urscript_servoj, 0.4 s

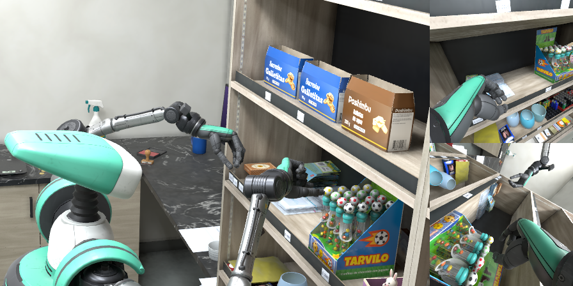R joints 91 64 -42 112 92 -55 -70, 520 -183 193, 97 6 -23, -6 100 -1, 17, tips 15 24 124, 15 69 125, 6 44 74, -10 40 66, -22 39 60. L joints -8 109 43 112 118 -46 38, 472 196 124, 20 -56 -81, -95 10 -30, 5, tips 15 -37 125, 21 -57 125, 4 -57 125, -13 -57 122, -28 -60 109. Torso joints 295. Base. Camera -201 -1465 745, 33 89 -30, 94 -33 5
servoj([1.5798, 1.1110, -0.7254, 1.9499, 1.6142, -0.9521, -1.2270]) # right
rq_move(210) # right
set_thumb([0.015, 0.024, 0.124]) # right
set_index([0.015, 0.069, 0.125]) # right
set_middle([0.006, 0.044, 0.074]) # right
set_ring([-0.010, 0.040, 0.066]) # right
set_little([-0.022, 0.039, 0.060]) # right
servoj([-0.1443, 1.9040, 0.7581, 1.9610, 2.0546, -0.8058, 0.6582]) # left
rq_move(241) # left
set_thumb([0.015, -0.037, 0.125]) # left
set_index([0.021, -0.057, 0.125]) # left
set_middle([0.004, -0.057, 0.125]) # left
set_ring([-0.013, -0.057, 0.122]) # left
set_little([-0.028, -0.060, 0.109]) # left
set_torso([0.295])
set_base([0.000, 0.000, 0.0000])

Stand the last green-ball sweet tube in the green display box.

servoj([1.8246, 1.0268, -0.7934, 1.9801, 1.5558, -1.2616, -0.8349]) # right
rq_move(209) # right
set_index([0.014, 0.070, 0.125]) # right
set_little([-0.021, 0.039, 0.059]) # right
servoj([-0.1441, 1.9060, 0.7591, 1.9591, 2.0558, -0.8064, 0.6580]) # left
set_thumb([0.015, -0.037, 0.124]) # left
set_little([-0.028, -0.059, 0.109]) # left
